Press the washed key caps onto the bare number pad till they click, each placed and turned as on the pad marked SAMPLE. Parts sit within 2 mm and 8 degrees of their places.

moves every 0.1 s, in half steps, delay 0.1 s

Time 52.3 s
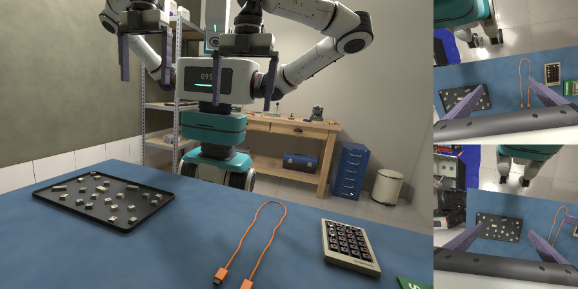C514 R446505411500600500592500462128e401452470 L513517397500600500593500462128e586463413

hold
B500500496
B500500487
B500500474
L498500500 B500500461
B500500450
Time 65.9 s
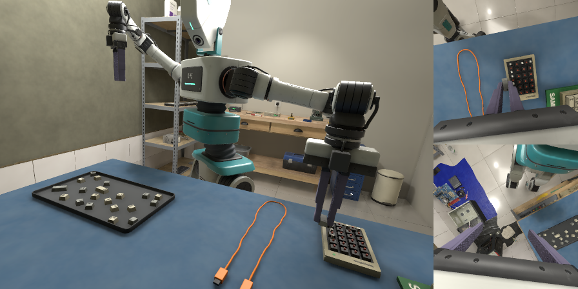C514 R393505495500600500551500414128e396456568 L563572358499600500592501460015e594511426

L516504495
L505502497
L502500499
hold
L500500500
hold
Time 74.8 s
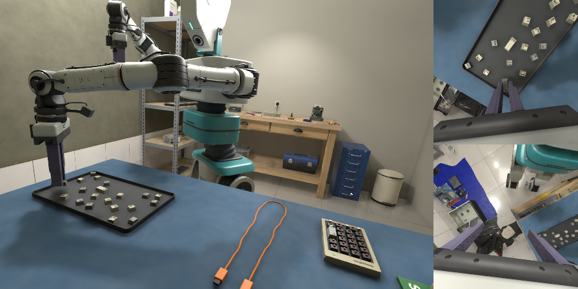C514 R393505495500600500551500414128e396456568 L393577391499600500535500406015e467499392

L576488490500490500500
L597488486502486499500
L611488484503484498500
L617490483502484496500
L620492483501484497500e613488462
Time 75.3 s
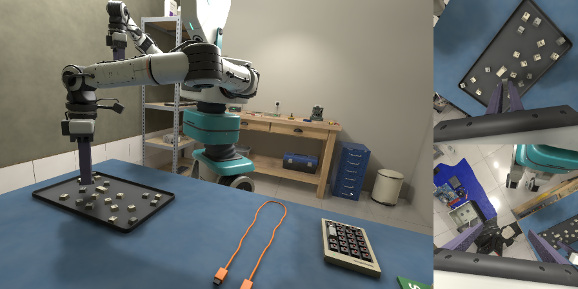C514 R393505495500600500551500414128e396456568 L417573388499600500546501411015e488494378

L621494482501484497500e612492472
L621496482501484497500e618502480
L621498482501482497500e621508490
L621498482501482497500e619506501
L621498482501484497500
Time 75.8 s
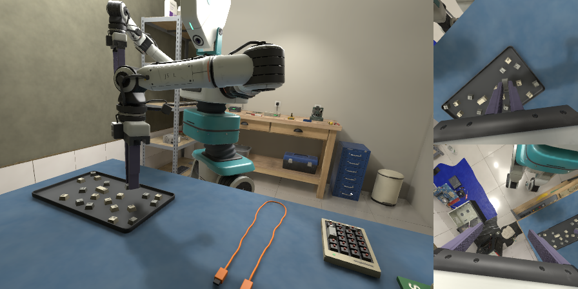C514 R393505495500600500551500414128e396456568 L450572383499600500559500420015e521493371

L621498482501484497500
L621498482501484497500
L620498481501484497500
L620500481501484497500
L621500482501484497500
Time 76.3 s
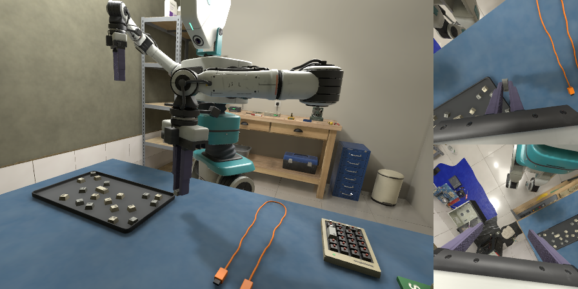C514 R393505495500600500551500414128e396456568 L482571379499600500571501430015e555499379

L623502481501484497500
L622502480501482497500e596536591
L621502482501482497500
L621502482499484498500
L623502481499484498500
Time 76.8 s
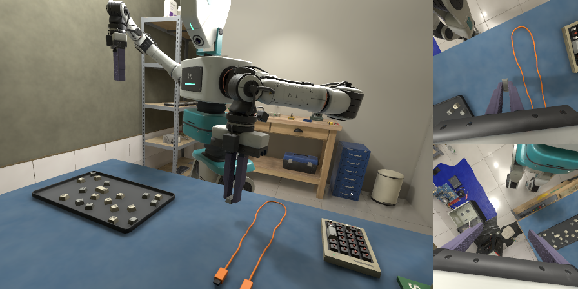C514 R393505495500600500551500414128e396456568 L515571374499600501581501442015e582508402

L620504481501484497500e544514588
L619504482501484497500e531514580
L619504482499484498500
L620506483499484498500
L611508484499486498500e512498549
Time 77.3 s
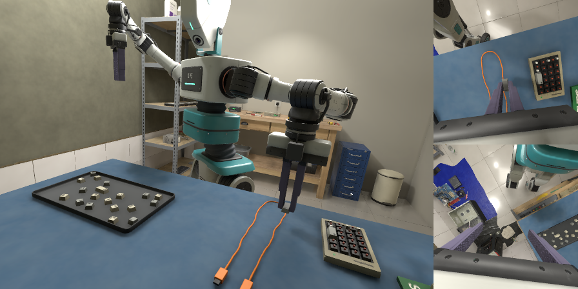C514 R393505495500600500551500414128e396456568 L548572370499600500589501455015e594511427

L599508485501488497500e508502535
L578506489501492497500
L557506492499494498500
L535506495
L517504497
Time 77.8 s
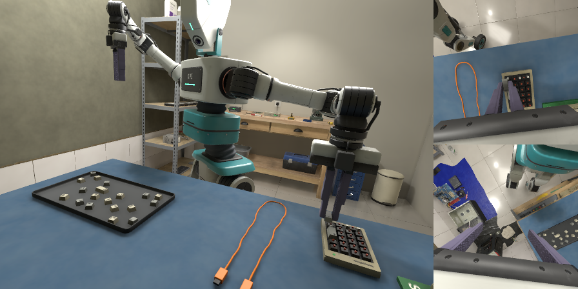C514 R393505495500600500551500414128e396457568 L570574367499600500593501463015e596511436

L506502498
hold
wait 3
L499504498
L499510498
L499512498
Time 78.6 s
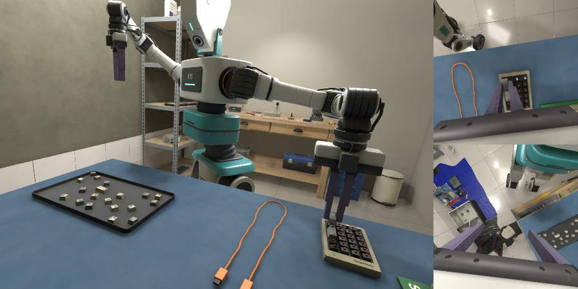C514 R393505495500600500551500414128e396457568 L571575366500600500593500463015e596511437

L499512498500500500510
L500506500500500500505
L500502500
hold
hold
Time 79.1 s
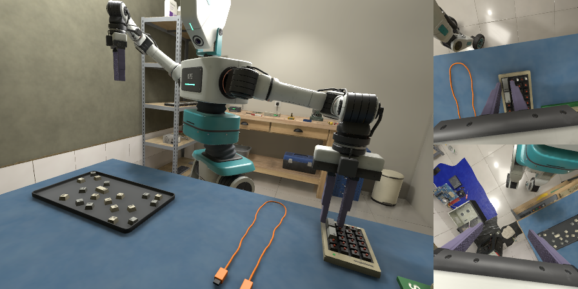C514 R393505495500600500551500414128e396457568 L571577366500600500593500463021e596511437

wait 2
L500494500
L501488502500500500486
L501490502
L500496500
hold
